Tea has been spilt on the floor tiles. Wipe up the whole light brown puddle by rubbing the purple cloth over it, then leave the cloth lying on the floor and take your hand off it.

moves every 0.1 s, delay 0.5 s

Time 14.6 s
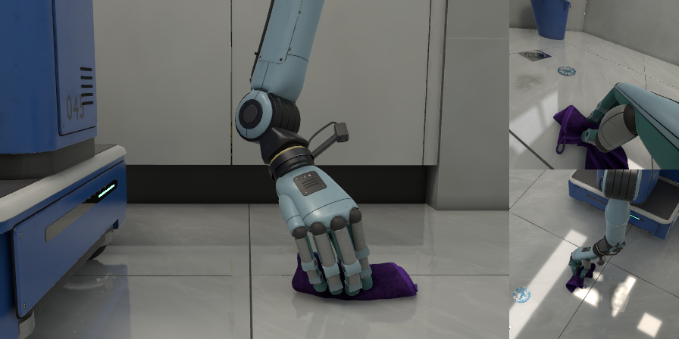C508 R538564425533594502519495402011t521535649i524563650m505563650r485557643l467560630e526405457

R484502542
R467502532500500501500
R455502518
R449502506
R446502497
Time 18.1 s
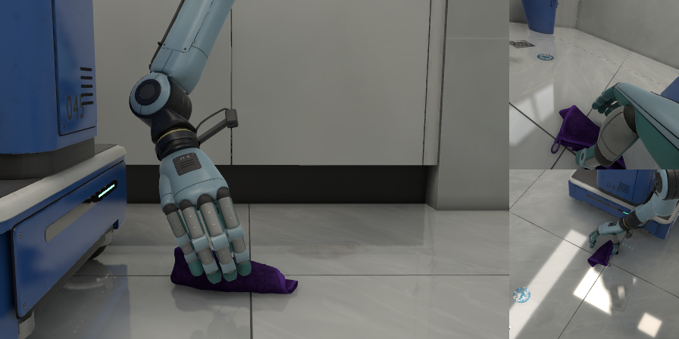C508 R493555437531595501519495402085t518504648i525607649m505607649r485607645l467608629e500405496

R498476500
hold
hold
R500499500
hold
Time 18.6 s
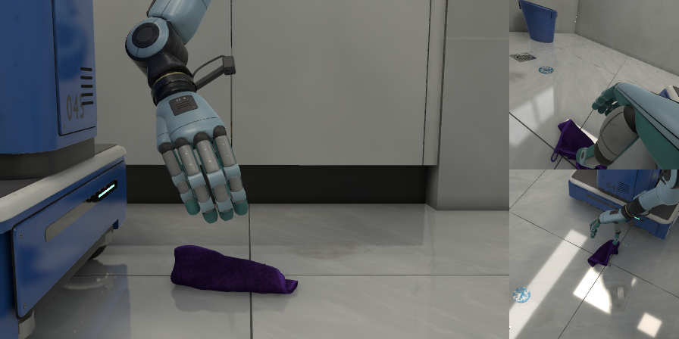C508 R492535437531595502519495402084t518504648i525607649m505607648r485607645l467608629e503387500

hold
hold
hold
hold
hold
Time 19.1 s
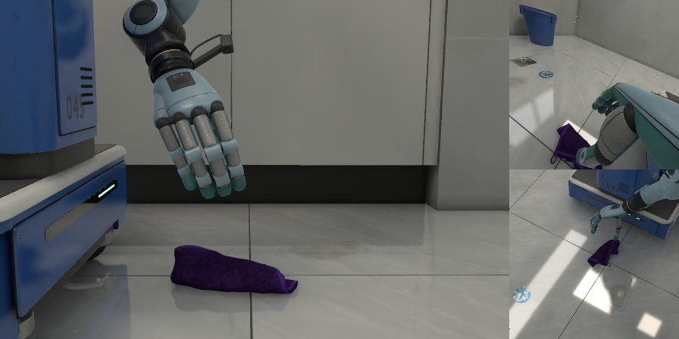C508 R491531437531595501519495402084t518504648i525607649m505607648r485607645l467608629e503384500

hold
hold
hold
hold
hold
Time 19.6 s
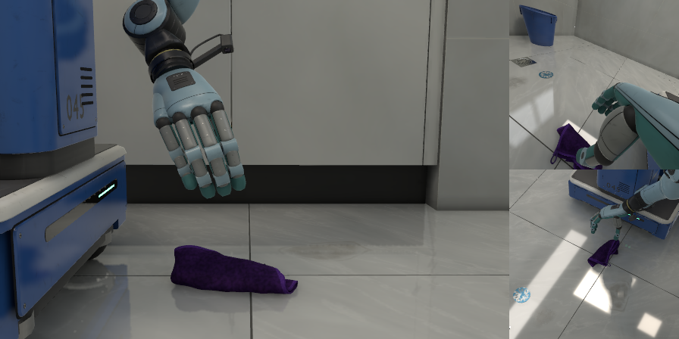C508 R491531437531595501519495402084t518504648i525607649m505607648r485607645l467608629e503384500

hold
hold
hold
hold
hold
